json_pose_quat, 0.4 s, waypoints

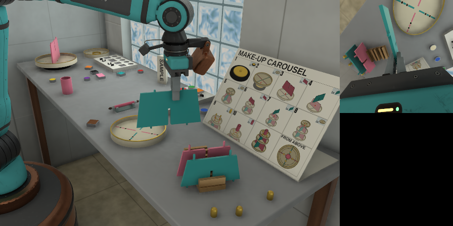R 279 -656 170, 0 -1 -100, 72 69 -1, 5. Base. Camera -443 -1094 516, 76 48 -43, 54 -84 0
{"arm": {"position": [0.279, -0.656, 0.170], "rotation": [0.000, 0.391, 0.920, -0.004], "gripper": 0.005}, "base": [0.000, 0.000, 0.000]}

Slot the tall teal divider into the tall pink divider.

{"arm": {"position": [0.338, -0.495, 0.190], "rotation": [0.002, 0.397, 0.918, -0.001], "gripper": 0.000}}
